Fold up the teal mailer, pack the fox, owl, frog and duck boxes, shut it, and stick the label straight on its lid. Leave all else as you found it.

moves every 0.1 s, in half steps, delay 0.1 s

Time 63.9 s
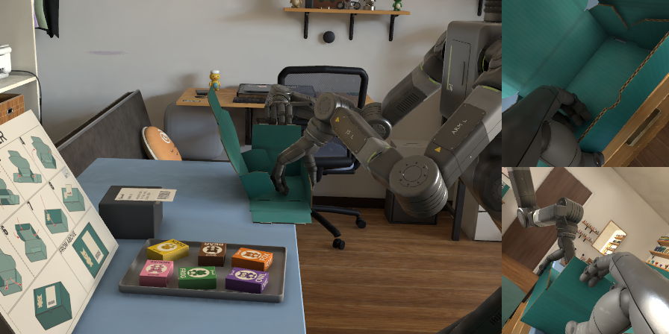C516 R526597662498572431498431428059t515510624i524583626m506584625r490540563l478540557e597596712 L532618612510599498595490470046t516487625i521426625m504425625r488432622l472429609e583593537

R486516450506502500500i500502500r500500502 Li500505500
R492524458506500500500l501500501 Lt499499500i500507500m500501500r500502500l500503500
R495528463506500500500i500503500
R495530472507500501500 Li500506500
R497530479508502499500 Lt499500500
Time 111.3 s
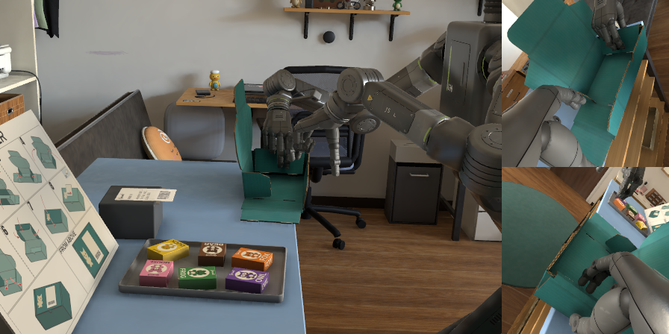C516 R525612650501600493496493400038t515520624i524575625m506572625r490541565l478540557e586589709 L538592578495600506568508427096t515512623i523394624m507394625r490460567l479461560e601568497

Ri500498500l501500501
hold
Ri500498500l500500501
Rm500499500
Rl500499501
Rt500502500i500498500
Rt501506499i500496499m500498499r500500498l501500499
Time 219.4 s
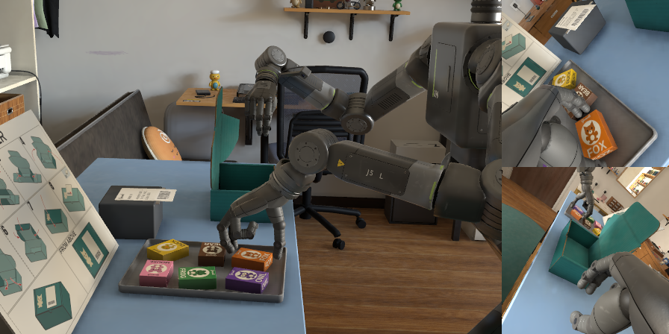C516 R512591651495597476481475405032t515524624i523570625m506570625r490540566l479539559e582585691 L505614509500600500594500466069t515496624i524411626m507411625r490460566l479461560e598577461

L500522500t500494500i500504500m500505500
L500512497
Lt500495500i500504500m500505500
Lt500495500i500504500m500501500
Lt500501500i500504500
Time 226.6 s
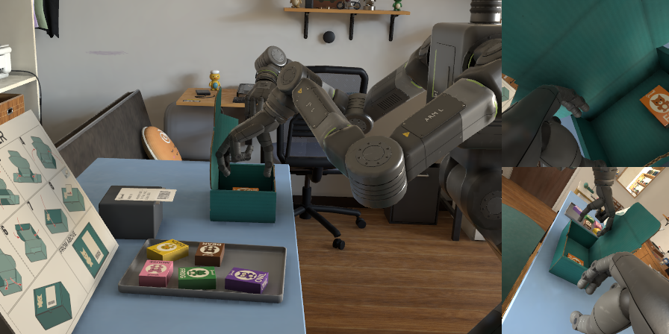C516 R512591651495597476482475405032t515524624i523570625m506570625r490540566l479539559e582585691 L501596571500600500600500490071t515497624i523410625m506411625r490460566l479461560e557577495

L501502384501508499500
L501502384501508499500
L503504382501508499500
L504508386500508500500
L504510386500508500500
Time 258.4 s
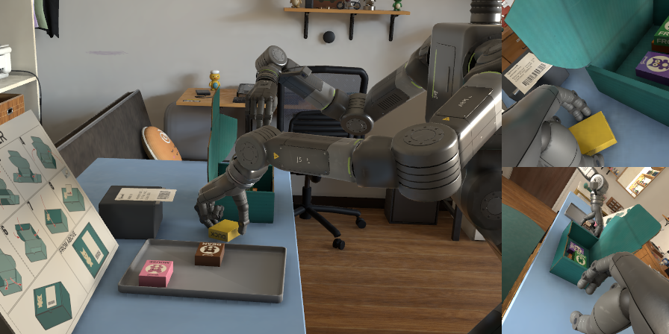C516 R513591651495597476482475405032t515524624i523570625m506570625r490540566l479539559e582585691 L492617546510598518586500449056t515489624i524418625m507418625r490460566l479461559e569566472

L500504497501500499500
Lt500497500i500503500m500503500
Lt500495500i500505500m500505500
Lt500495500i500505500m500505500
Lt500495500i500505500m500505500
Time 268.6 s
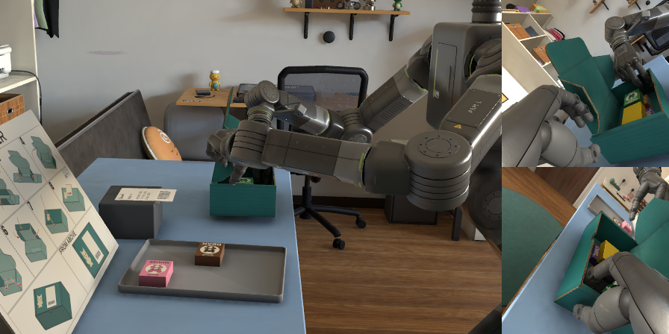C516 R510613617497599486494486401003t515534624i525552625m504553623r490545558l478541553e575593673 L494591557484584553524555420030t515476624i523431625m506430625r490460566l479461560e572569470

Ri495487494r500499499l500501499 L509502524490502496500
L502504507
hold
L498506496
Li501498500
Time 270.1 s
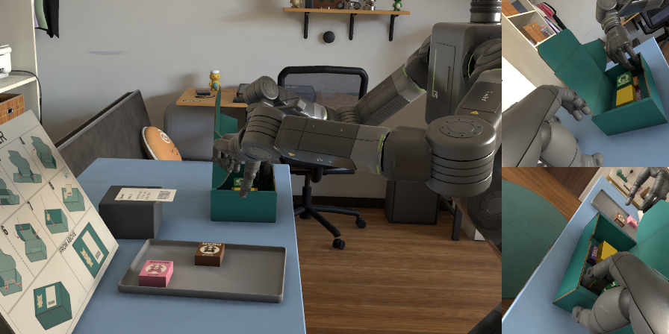C516 R511611617499600493494493400010t515530624i526555625m503556623r490545557l478542551e572592673 L499592543486591538533541415058t515490624i524416625m506416625r490460566l479461560e578561463

R501488496504500498500t500494500m502512501r500496505l500499504 L547522523488492495500t500501500
R498472496504500498500i498508500m502507501r500498504 L537522543491494495500
R500450497506500500500t500501500i498502500m502501501l501498504 L534522549491494495500
R501440501503504500500t500495500i498506500m501506501r500498503 L531520549491494495500
R504442511499508501500t500490500i499511500m501511500r500498504l501499503 L530518545493494496500
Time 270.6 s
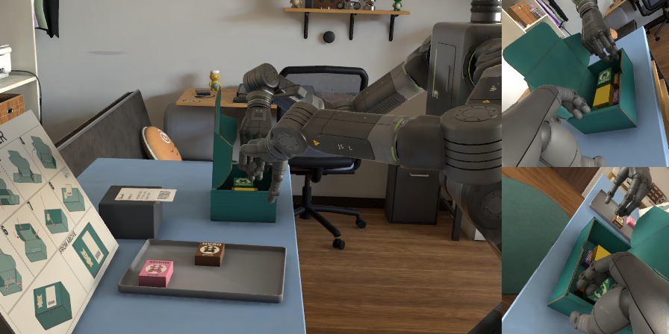C516 R511603617500600498494498400030t515524624i525569625m506569625r490542562l478540557e569588672 L510597551487595527541530414062t515492624i524415625m506415625r490460566l479461560e582556459

R505446528489514504500t500485500i499516500m501516500r500499503 L520512526
R508452542482520505500t500483500i500517500m500517500l501500502 L509506508499500499500
R509456550478526504500t500482500i500517500m500517500
R509456553476528506500t500483500i500517500m500517500
R509458553476528506500t500484498m500516500
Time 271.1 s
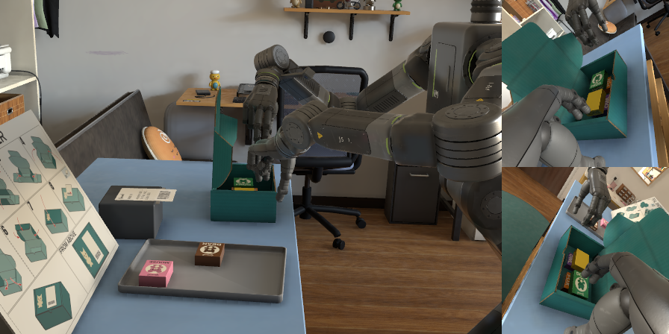C516 R512590627495599485477484404079t515500625i524594625m506593625r490540566l479539560e572586679 L514599556488596524543527414062t515492624i524415625m506415625r490460566l479461560e580555460

R510458552476526506500i499506500m500510500
R514460547479528506500i500504499e565516544
R520462541482530505500
R530468526486532507500
R538472517490532505500
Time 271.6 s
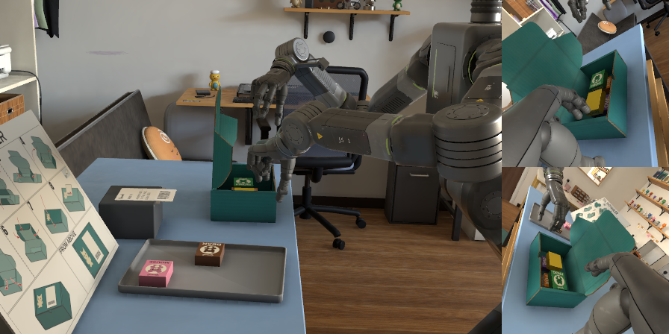C516 R515579639483594470456465417096t515488623i524605624m506606626r490540566l479539560e584590688 L514599556488596524543527414062t515492624i524415625m506415625r490460566l479461560e580555460

R545476510493534505500
R546474508493536505500
R544474507493536505500
R540478506495532503500
R526488501496520502500
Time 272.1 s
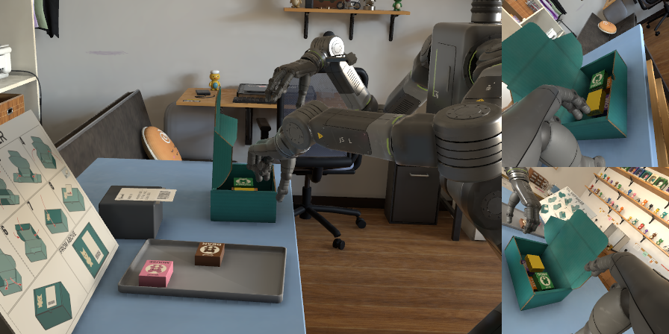C516 R526571643468590470435457437096t515488623i524606624m506606626r490540566l479539560e599593694 L514599556488596524543527414062t515492624i524415625m506415625r490460566l479461560e580555460

R508496497
hold
R495502493501500499500
hold
hold
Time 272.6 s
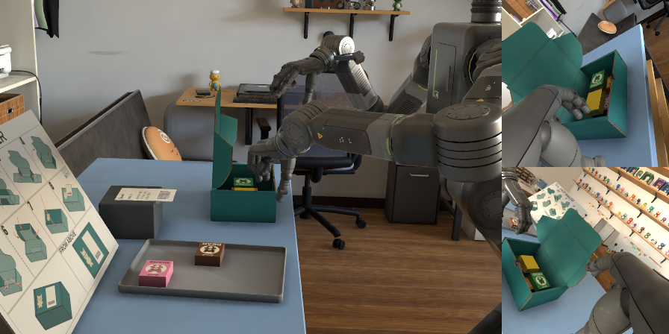C516 R528570644466590471432456442096t515488623i524606624m506606626r490540566l479539560e602594694 L514599556488596524543527414062t515492624i524415625m506415625r490460566l479461560e580555460

Rt504502501i500502499
Rt529520503i500509496m500507499r500500502
Rt554550492i502526485m499520495r499507531l500499511
Rt554577472i503533477m499534487r494546554l493517538
Rt522587455i502528477m498532484r494590537l483555540
Rt489569460i501516484m499524483r494592502l479580513
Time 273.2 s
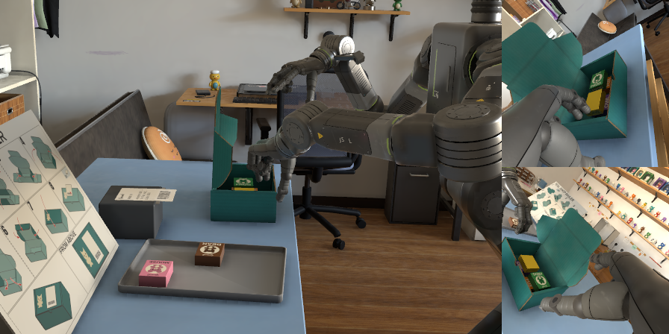C516 R528570644466590471432456442079t570533616i525628612m506627620r489548601l479539576e602594694 L514599556488596524543527414062t515492624i524415625m506415625r490460566l479461560e580555460

Ri501507492m499513489r496558478l485562490
Rt488513492i501504495l495527485
Rt491505498m500503497r500508492l501510491
R486498480i500503496 L500508494
R460488446500504500500r500502498e469502483 L502518494501500499500
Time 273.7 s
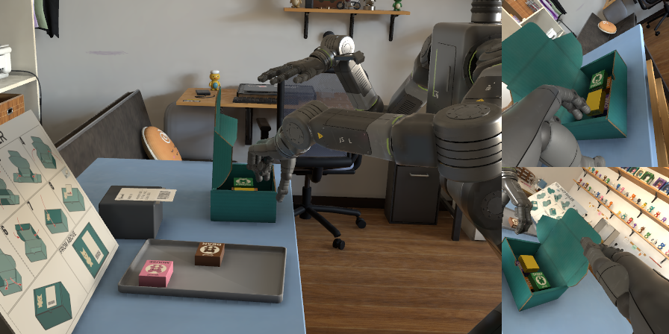C516 R528570644466590471432456442030t560601575i527640601m504653603r482643599l458619589e602594694 L514599556488596524543527414062t515492624i524415625m506415625r490460566l479461560e580555460

R438478419499508501500l501501498e436500467 L502526494501498499500
R428476407499508501500l500502498e425496458 L502530494
R426476408499508501500l500500499e432492456 L504530496
R428476410499508501500e439490451 L505528497501498499500
R435482416499508501500l500499501 L503522497
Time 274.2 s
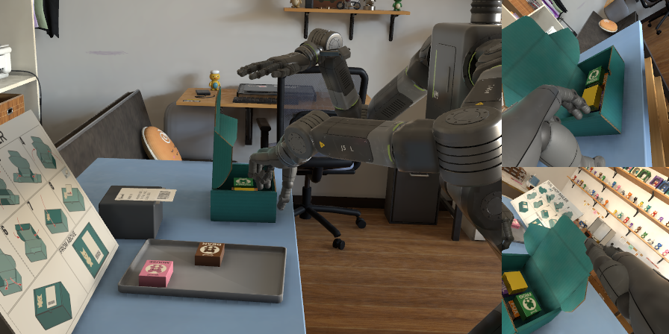C516 R514565627464589473429455446029t555603575i526641601m504653602r482645597l460624584e581592683 L515604556488596524544527414062t515492624i524415625m506415625r490460566l479461560e581557460

R444494424500506497500
R454510441502504494500 L502514494m500499501
R462524453506502490500
R469532459508500488500
R472532462508500488500
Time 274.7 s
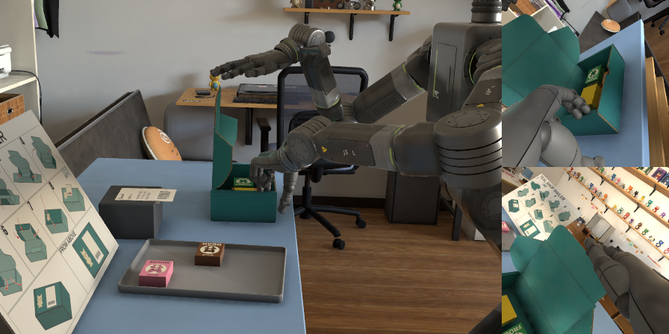C516 R501564611466591477425459448029t555603575i526641601m505653602r482645597l460623585e567588669 L515605557486596525545529415062t515492624i524414625m506415624r490460566l479461560e581557460

R488530468506500490500 Lm500499502
R516522482 Li499501501
R545518492
R556520496i502501498 L502514494497502497500
R556520496i503501498 Lm500498501
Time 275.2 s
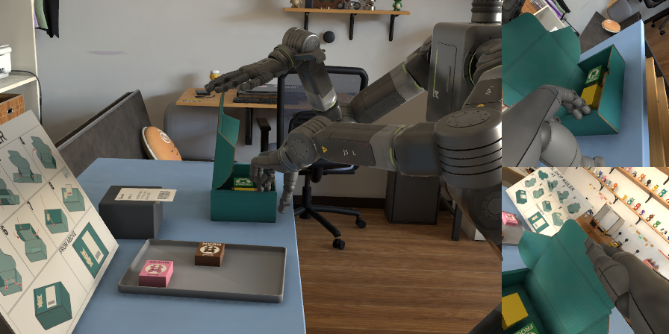C516 R501569605471594480423465447030t555603575i525643597m505653602r482645597l460623585e565588665 L515605557486596526545529416062t515492624i523415626m506415625r490460566l479461560e581557460

R555520495i503500498
R552522495501498499500 Li501500499m501498501
R546524493500498500500i503500498
R538526493499498504500i503500498 Lm501498501
R529530491495498509500i503500498
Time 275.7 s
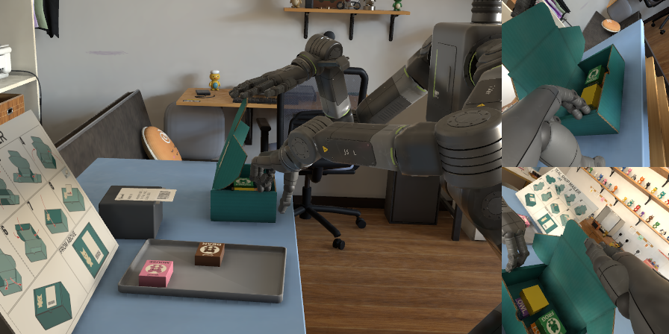C516 R515573605470593479423463447030t555603575i526644597m505653602r482645597l460623585e573594668 L515605557486596525545529415062t515492624i524414625m506415625r490460566l479461560e581557459

R521534492492498512500i503500497
R516536490491500513500i503501496
R511538491491500516500i503500497 Lm501498501
R505540488488498519500i502497501
R501544487488498519500i502498502
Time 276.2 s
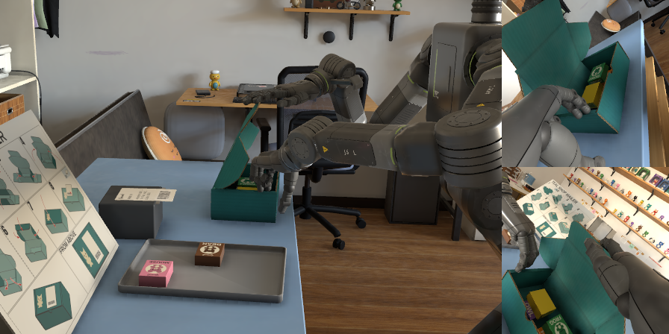C516 R519579604460587472428451451032t555603575i527646591m505654601r482645597l460623585e587603670 L515605557486596525545529415063t515492624i524414625m507413625r490460566l479461560e581557460

R496548489488500516500i502498503
R494554489489500512500i501499502 Li499501501m500500501
R490556491492498509500i499501500 Lm500501501
R485554492495498506500i498501501r499499502l500498503
R481552491496500502500i498500502 Lm501502501
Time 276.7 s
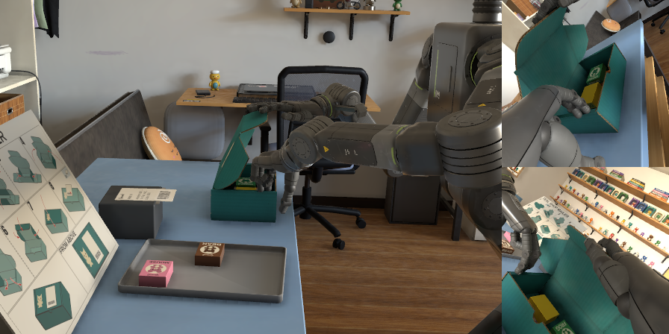C516 R519587602446576464438435456030t555603575i529644594m505654602r483645597l460624583e605611669 L516605557486596525545529415063t515492624i524414626m506413626r490460566l479461560e581557460

R480548493i499498503r500499501l501497504
R481544494l500498502 Lm501502500
R486540495r501496504l500498503
R491532495500498494500r500499500l500497504
Rr500495505l500495505 Li500501499m500503500
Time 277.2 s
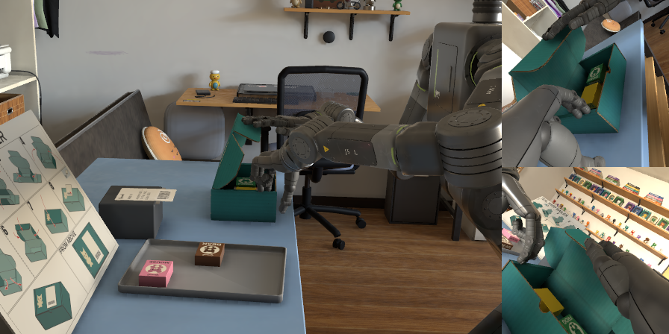C516 R515595601443573462440432458030t555603575i527643596m505654602r483646596l460625582e609612669 L516605557486596525545529415063t515492624i523414626m506413626r490460566l479461560e581557460

Rr499498501l500495506
R496518496r499495505l500495505
Rr499498500 Li501501500
R501508496r499495504l500497503 Lm501503500
R507492495r499496502l500496504
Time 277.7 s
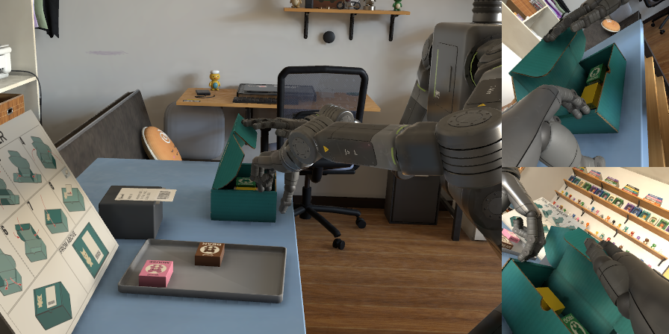C516 R515596601443572462441431458030t555603575i527643596m505654602r483646596l460623585e610612669 L516605557486596525545529415062t515492624i523415625m506414625r490460566l479461560e581557460

R514476499502500491500r499498501
R519466503504500490500r498501498 Lm500503500
R521460516506500487500r500501499l500496504e491474553 L499504483t500505500i500494500m500497500
R523454531512502481500r500501501 L498490466t500510500i499488500m500490500
R523450544516500476500r501500501 L490474457503504500500i499487500m500490500
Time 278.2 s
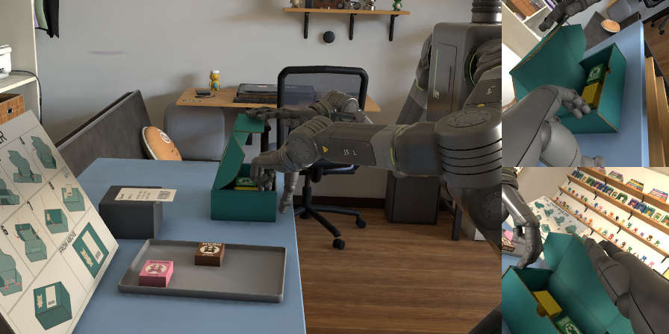C516 R519589603447577464437436456030t555603575i527643596m505654602r481644596l460620588e606611670 L516605556486596525545528415064t515493624i524413625m507413625r490460566l479461560e581557459

R523448550515494474500r501500501 L482464463510508506500t500506500i500494500
R519454554515494474500l500503498 L474464472518512510500i500500501m499498500
R513460554518498476500l500504497 L465464480522514514500i500502500
R498472562519496479500l500503497 L461464484524516516500
R478486576519486482500l500502497 L459464486525516517500
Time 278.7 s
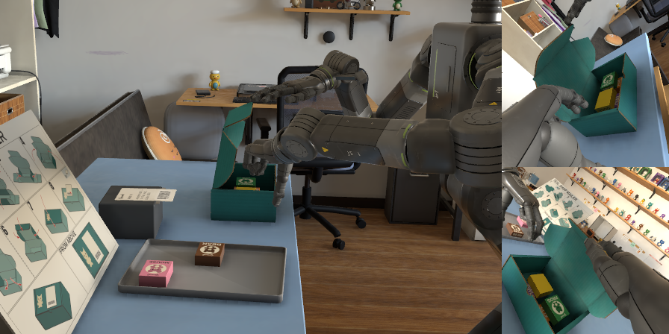C516 R525577618465590475427457448030t555603575i527643596m505654602r483645597l460622587e590597685 L510595550482592535537540416084t515503624i524403626m506404625r490460566l479461560e585557457

R463496590515478484500e533440583 L461466487524516518500e469526526
R458498596513474485500l499502498e534448567 L459466486525516520500e465526528
R458500596512472484500 L459466486525516520500
R458504593513472485500l499502497 L459464486525516517500
R458522578511470488500 L464468495521512513500
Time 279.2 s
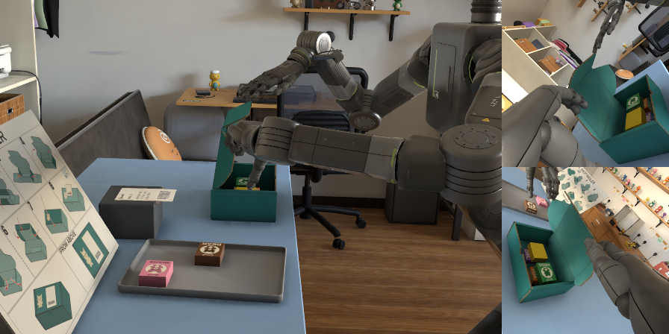C516 R517575642482597483433475430030t555603575i527643596m505654602r483645597l460623586e588582698 L500584548475578558517562424084t515503624i524404625m506404625r490460566l479461560e582565462

R458552556511468491500l501500500 L466470508513508509500
R457572531508468494500l500499501 L471472520507504507500
R455576508505472497500 L476472527
R454558489504480498500 L479472532
R453536469 L479474532
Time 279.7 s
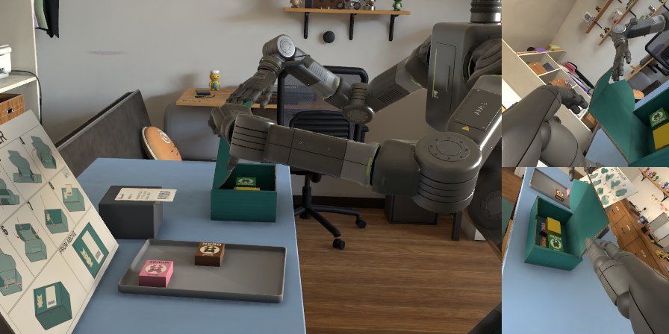C516 R506587656493599487452485413030t555603575i527643596m505654602r483645597l460623585e583579697 L492575552473568568506571430084t515503624i524404625m506404625r490460566l479461560e574569469

R462514464 L483480525
R480506477 L492492509
hold
hold
hold
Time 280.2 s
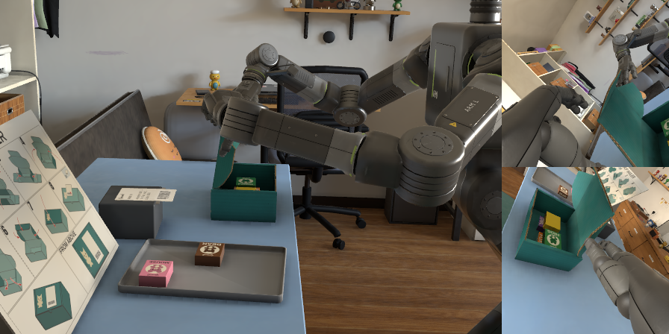C516 R499592651494599488456486411030t555603575i527643596m505654602r483645597l460623585e576579692 L489570558473569568506571430084t515503624i524404625m506404625r490460566l479461560e570568472

hold
hold
L498506496
L498508496
hold
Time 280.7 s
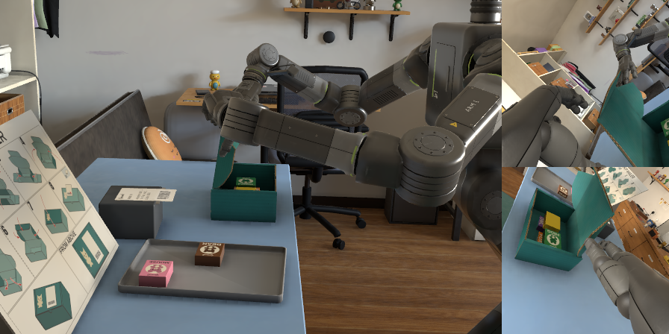C516 R499592651494599488456486411030t555603575i527643596m505654602r483645597l460623585e576579692 L489571558473569568507571430084t515503624i524404625m506404625r490460566l479461560e570568472

hold
hold
L505506515496506504500
L508508534492512512500e462488528
L508508545490516515500
R504502496 L508506542492514512500
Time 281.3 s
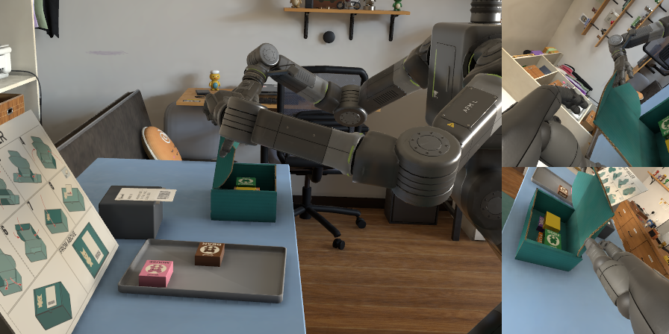C516 R499592651493599488456486411030t555603575i527643596m505654602r483645597l460623585e576579692 L489571561473569567501570428084t515503624i524404625m506404625r490460566l479461560e568568473

R512502487500504500500 L510506531497504503500
R523502477500510500500 L511506518500494494500
R527504473501512499500 L510506509502488489500
R528504471501512499500 L509504511503488487500
R527506473500512500500 L509504514503488487500
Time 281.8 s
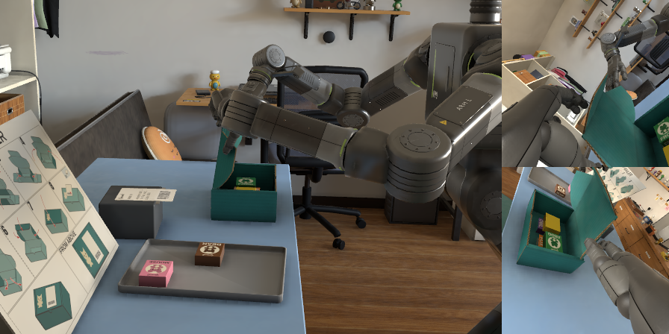C516 R502592648493599488451486414030t555603575i527643596m505654602r483645597l460623585e579581693 L491572569473571565499567426084t515503624i524404625m506404625r490460566l479461560e567567475

R527504473500514500500i500499501 L508504512503488487500
R527504473499514499500i500499501 L508506512502490489500
R522504472500512500500i501499502 L506508511502492491500t501498500
R520506472501512499500 L506508511
R518506471501512499500i502500500 L503508508t501497501
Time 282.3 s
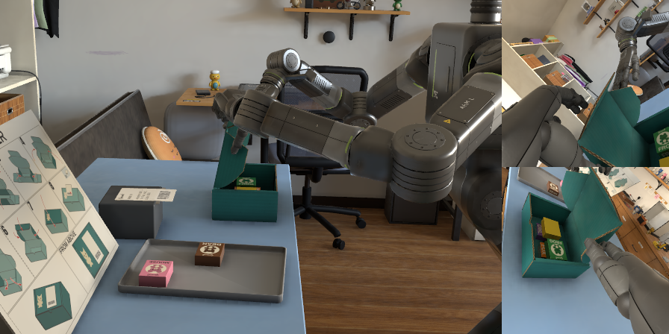C516 R508593642491599489441486421029t555603575i525642598m505654602r483645597l460623585e584584694 L493573573474572564513568428085t514504624i524404625m506404625r490460566l479461560e568567473

R515504471501512499500i502501499 L503508508t501496501
R514504472501510499500i503502498 L503510508
R514504472501510499500 L504510511t501495501
R514504472500510500500 L505510510500502500500t502495501
R516508479i504502498 L512516508495506506500
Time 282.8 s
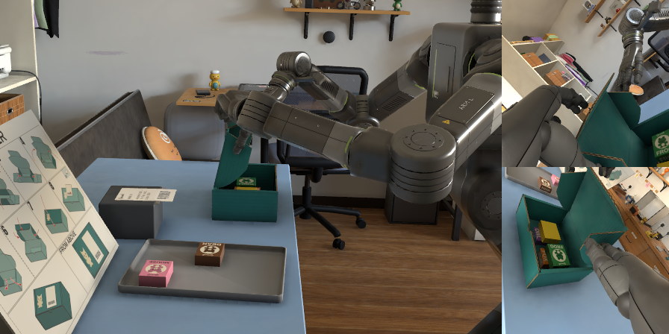C516 R512593636491599490432487428030t555603575i525643598m504653602r483645597l460623585e585587692 L494574575474572564514568428085t514504624i524404625m506404625r490460566l479461560e568567474

R518514486 L521522503492512512500
R518518492i503502497 L528524501494516513500e483498517
R517518493 L530524497498516514500e487502515
R517518493i502501499m502501500 L530528497498516514500
R515520495i502502497 L530528497499514513500i501501500
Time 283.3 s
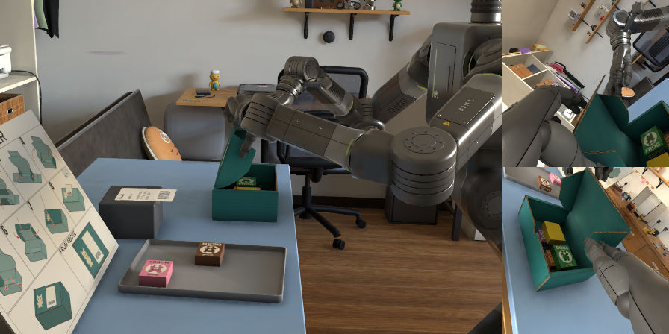C516 R515596634490599490430486430030t555603575i528643598m503653602r483645597l460623585e589589693 L499577577473573563501566425083t515502624i523403625m506404625r490460566l479461560e569568473

R515520495i501502497 L530528497501516514500
R515520495i501503496m502499500 L528528495501516514500i501502501
R514520493i500501497m502499501 L527532497498516514500
R512520495m500500499 L524532497497516513500t502497500
R511520496i500500498m499501499 L524532497497516513500i501503500
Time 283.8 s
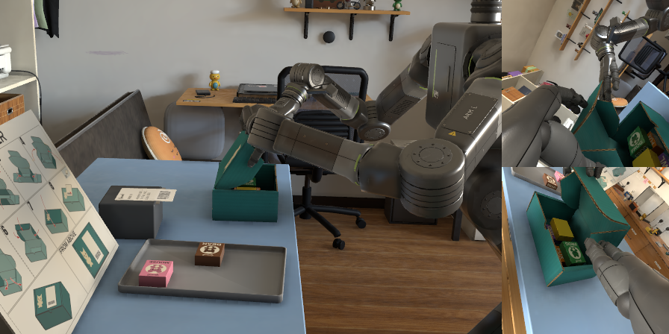C516 R519601634490599490430486430030t555603575i528644596m505652603r483645597l460623585e593590694 L506582576472570566483564425083t515502625i524403625m506404625r490460566l479461560e572573473

R513522498 L522534496497514513500i501503500
R513520498i499501499 L520534496495514514500
R513520498 L517532493494514513500t501498501i500503501
Ri500501500 L510522495t501499501
R504506496 L504514496
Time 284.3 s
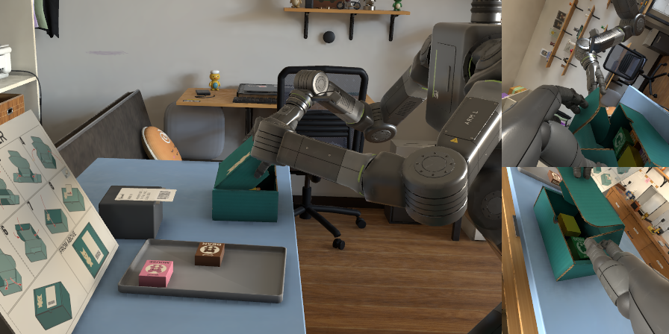C516 R522605635490599490430486430030t555603575i526642596m505654602r483645597l460623585e598592695 L512589576472569567466558426082t516501624i524404625m506404625r490460566l479461560e574576474

hold
Ri501501500
Lt500497500i500501500m500502500
R498500509i501502498 L497506497500500500500t499493500i500503500m500504500r500500498l500500498
R495494533500500497500i502503497e535480533 Lt499494501r500500497
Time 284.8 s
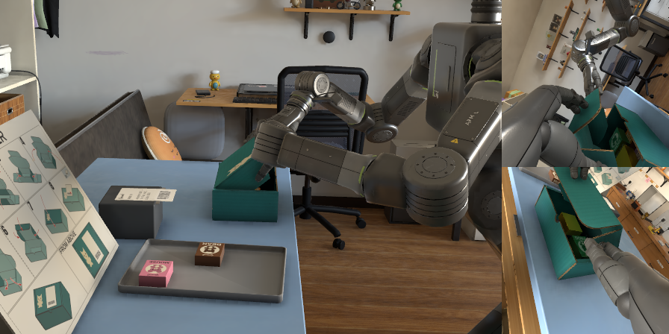C516 R523605635490599490430486430029t555603575i526642599m505654602r483645597l460623585e598592695 L512590576473569567464557426083t516502625i524404626m506404625r490460566l479461560e574576474

R487488542501500490500i502503496 Lt500493501i500505501m500504500l501500497
R474484530500498479500i501502497 L498504496m500504500r500500497
R460480512501498469500 Lt500497500i500503500m500503500r500500497l501499498
R455480503499498462500i499501498 Lt500498500i500501500m500502500l500499498
R452478500499498459500i499501498 Lt500499500m500501500r500499499
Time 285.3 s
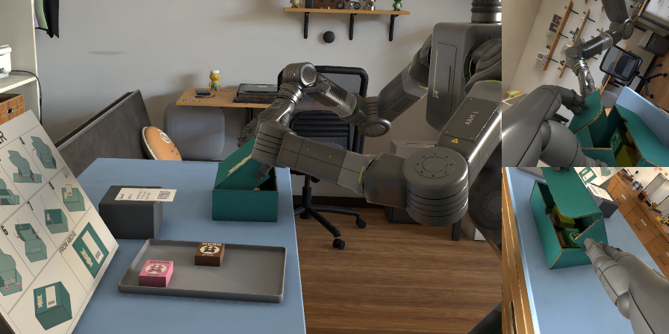C516 R518602643503599490430495429030t555603575i528643598m505653602r483645597l460623585e591587696 L512590576472569567464557426078t516499625i524406626m506406625r490460562l479460556e574577474

R455480500500498460500i500501498 Lt499500500r500499500
R455478500500498460500 Lt500501500i500501500m500501500r500500501l500500501
R455480500499498462500 Lr500500502l500501502
R453480499499498462500
R454482497501498463500 Lr500500502
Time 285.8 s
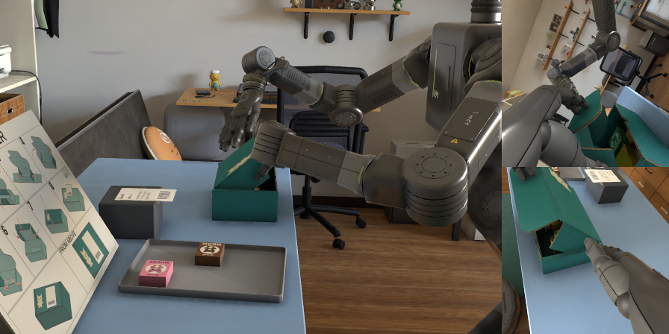C516 R508596643538592489434519428029t555603575i527641600m505653602r483645597l460623585e570577686 L512590576472569567464557426080t516501625i524405625m506405625r490459562l478460556e574576474

R456490477500498470500 Li499500500l501500501
R457504446500498482500 Lm500501500
R461516420 Lr500500501
R465524410 Li500501500l500500501
R476530412 Lt499500500
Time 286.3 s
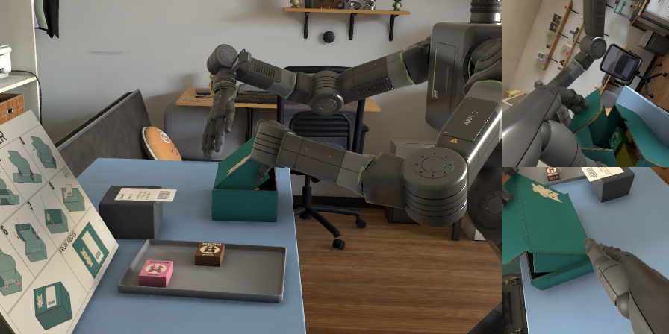C516 R497594635557581490441532426029t555603575i527641600m505653602r483645597l460623585e554567670 L512590576472569566464557426081t516501625i523405625m506405625r490459564l479461558e574576474

R491534423 Li501501500
R503536430 Lr500500501
R507536437
R509532447
R511526467
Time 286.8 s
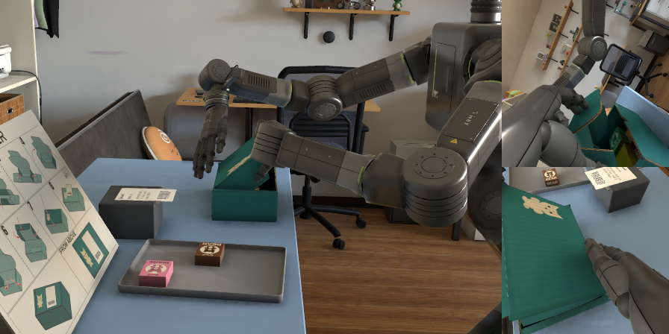C516 R494602616557582490441532426029t555603575i527641600m505653602r483645597l460623585e551570658 L512590576472569566464557426082t516502625i524405625m506405625r490459565l479461558e574576474

R516524482 L503496487m500501500
R518522489 L506480466t500499500m500501500e490478494
R515516492 L510470455498496493500t500493501i499505501m500504500
R508508494i500502497 L506472466493490483500r500500499
Rt501500500i500502497 L503478481489484477500t500494500m500504500l500500499
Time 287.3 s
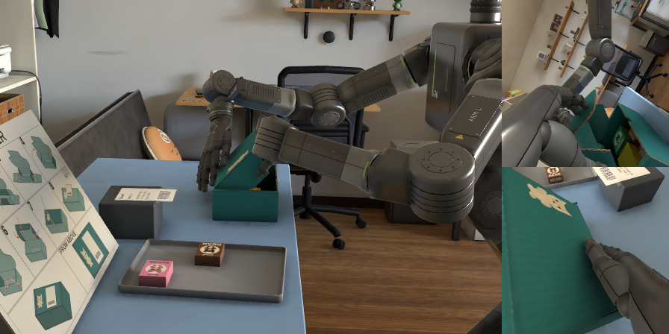C516 R497608611557582490440532427029t555604574i527641600m505653602r483645597l460623585e553575657 L513586571473570566466557425079t515500625i524406625m506407625r490459565l479461558e576573470

R503504497501500499500i500502496 L498480490486480474500t500495500i500503500m500503500r500500498l500500498
Rt499500500 L498482496485478471500t500494500i500504500m500504500r500500498
Rt499500500 L497482497485478468500t500493500i500505500m500505500r500500498
L498482496485478468500t500492500i500506500m500505500l501499499
R501502499t501500501 L498482496484478470500t499502499i501500499r500500504l501500503
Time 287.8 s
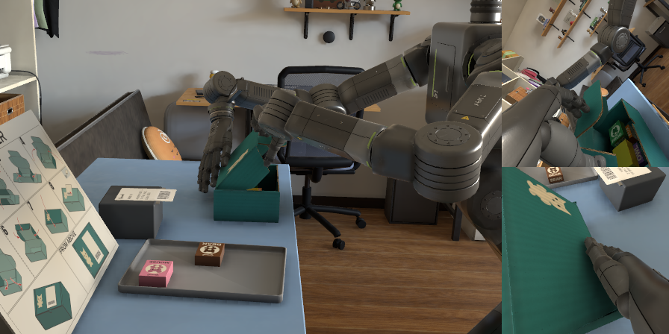C516 R497608611557582490440532427028t556604574i526641600m505653602r483645597l460623585e553575657 L513581569481583553492552415062t516490625i523413626m506413625r490459562l478461557e574563466

L500482500483478471500t499501499i501501499m501504500
Rt499500501 L502482510480478474500t500503499i500499499m501500500l500501503e445440526
L509482524475478480500t501486499i499507500m500506499r500500499l500500499
Rt498500502 L515484537469480486500t500498500i500503500m500501500r500501500l500500501
L518486546470480489500t500492499i500505500m500505499r500500499l500500499
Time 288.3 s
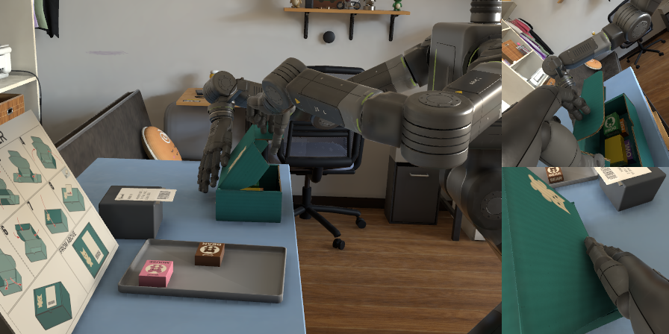C516 R497608611557582490440533427028t556604574i526641600m505653602r483645597l460623585e553575657 L514576571492594534520535409054t515487624i523416625m507418625r490460566l479461559e569551466

L516488546471478490500t499506500i500499500m500499501r500500501l500500501
Rt500500501 L509492538478472491500i500499500
Rt501500499 L502498525488466495500t500505500
L494504516497462497500
Rt500501499 L492508515499458499500m500498500
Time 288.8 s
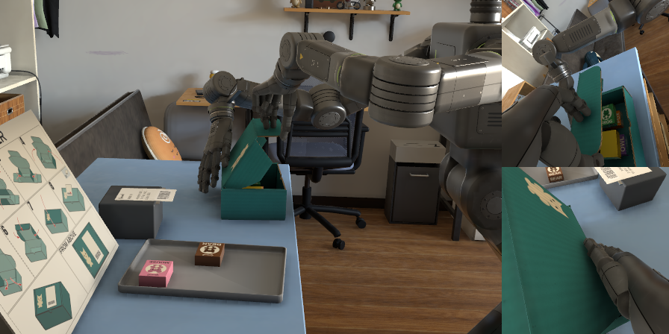C516 R497608611557582490440533427029t556603575i526641600m505653602r483645597l460623585e553575657 L517574581495599512542513410054t514489624i523419625m506420625r490460566l479461560e559539475

Rt501500500 L491508513500458497500
Rt500499500 L491510516500458497500t501497500
Rt500500501 L490510515499458499500e447484576
Rt501499501 L491512516499458499500t501495500e446484583
Rt500500501 L490512515499458499500t501495500m499496501
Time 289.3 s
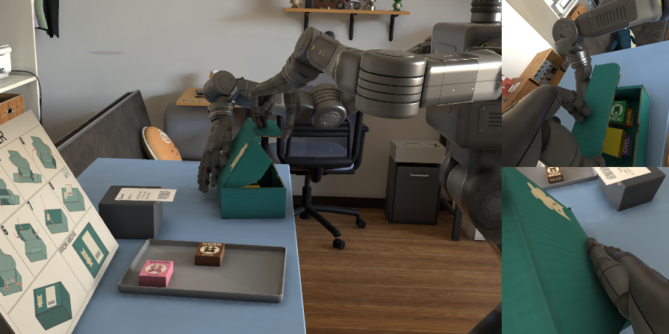C516 R497608611557582490440533427028t554605573i526641600m505653602r483645597l460623585e553575657 L515574585491599509571512431056t515491624i524419625m507421624r490460566l479461560e554537480

Rt501499501 L491514513500458497500m499494502
Rt502499501 L491516513498460496500t500497501
Rt503498502 L488516513498460496500m500491503
L487526512498464496500m500489504
L488540508498474496500t499500500m501488504
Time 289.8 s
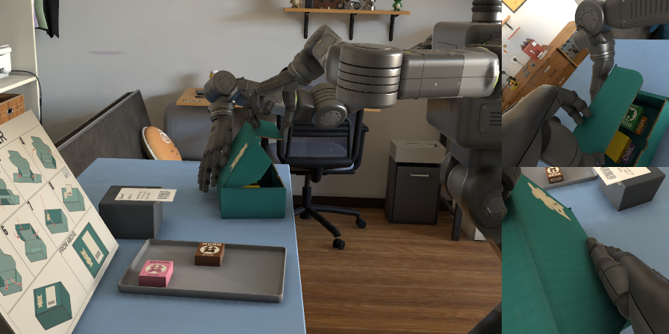C516 R497608611557582489440532427027t554605573i526641600m505653602r483645597l460623585e553574657 L513574590489599505591513460049t516487625i523422625m506424623r490460566l479461560e547536491

Rt503498501 L493538502498486496500m501498500
Rt502498501 Lt500500499m500504498
Rt501499500 L502506494500498500500
Lm500503499
Rt503499500 L500504497
